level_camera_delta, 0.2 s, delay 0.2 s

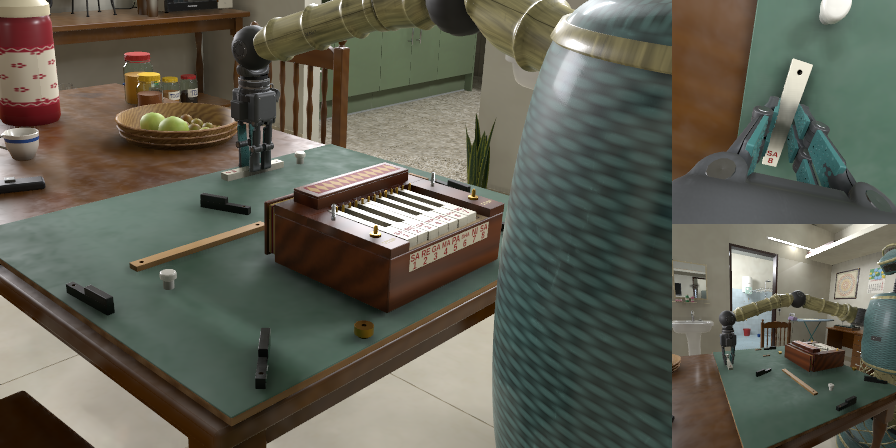R -156 468 1552, 0 100 0, 70 0 -71, 22. Base. Camera 508, 1 36 93, 100 -3 0

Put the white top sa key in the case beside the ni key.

R503460497500500500494 B500500500
